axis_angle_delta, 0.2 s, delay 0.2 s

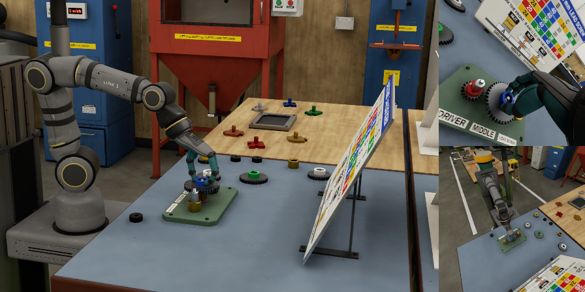R 423 -78 68, 0 1 -100, 98 -20 0, 23, tips 13 22 104, 21 57 105, 5 57 105. Base. Camera 818 -1370 558, -25 92 -29, 96 27 1

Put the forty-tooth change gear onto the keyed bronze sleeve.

position: 0.0 0.1 -1.2; rotation: -0.02 -0.01 -1.00 2.0; gripper: 0.8; thumb: 0.3 2.5 -0.9; index: -0.2 -1.3 -0.4; middle: 0.0 -1.2 -0.5
base: 0.0 0.0 0.0
